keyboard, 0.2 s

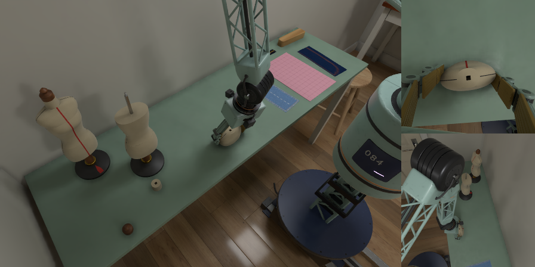R 120 830 631, -12 97 21, 88 0 48, 115. Camera 858, 0 80 61, 100 0 0

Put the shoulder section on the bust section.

> a4 r20 s2 x11
